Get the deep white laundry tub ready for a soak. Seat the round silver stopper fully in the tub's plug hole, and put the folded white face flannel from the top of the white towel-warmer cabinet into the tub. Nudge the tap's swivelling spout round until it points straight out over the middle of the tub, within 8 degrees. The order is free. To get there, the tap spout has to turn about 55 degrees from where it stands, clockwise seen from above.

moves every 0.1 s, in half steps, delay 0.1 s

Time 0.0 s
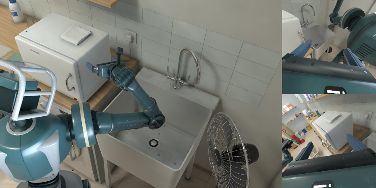C547 R461701489447532579585519549110e521752452 L368726472594532494492505400110e289768439

hold
R508502514497504499500
R520502537495508498500
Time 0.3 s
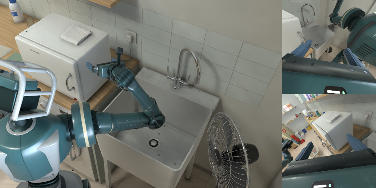C547 R461701490448532579586519548110e521752452 L368726472594532494492505400110e289768439

R536504563494512496500
R546504582491516495500
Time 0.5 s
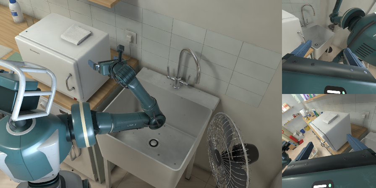C547 R465701496452535580588519544110e521751451 L368726472594532494492505400110e289768439

R552504591489520496500
R556506594489522496500
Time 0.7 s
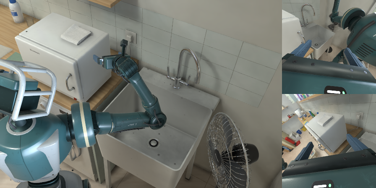C547 R470701506458539582591519537110e523749450 L368726472594532494492505400110e289768439

R556506595491522495500
R559504597491522493500
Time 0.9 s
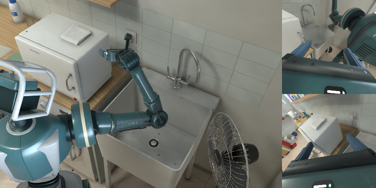C547 R476702516465543583594519530110e524745449 L368726472594532494492505400110e289768439

R561506596489522494500
R563508590489522496500
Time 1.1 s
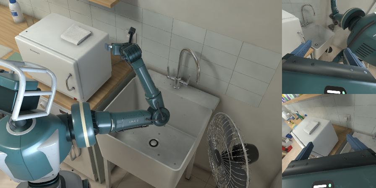C547 R482702526472547584596518522110e526739448 L368726472594532494492505400110e289768439

R571512585489524494500
R581516576489526494500
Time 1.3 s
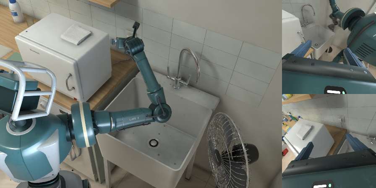C547 R487703533478550584597518515110e526736448 L368726472594532494492505400110e289768439

R590522562489526494500
R599528547489526494500
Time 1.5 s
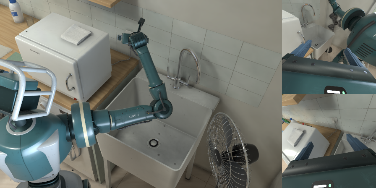C547 R499706542489555583599515503110e527727447 L368726472595532494492505400110e289768439

R603534527489524494500
R605538511489522494500
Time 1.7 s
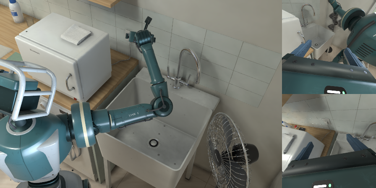C547 R510709546497559581599513494110e527726447 L368726472594532494492505400110e289768439

R602542493489520496500
R601544481491520495500
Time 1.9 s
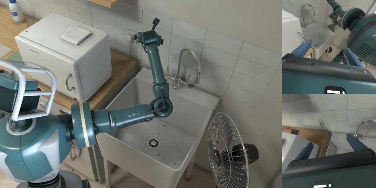C547 R520714545504562578598511486110e527730447 L368726472594532494492505400110e289768439

R600544470491518495500e496556500
R597544462491516495500
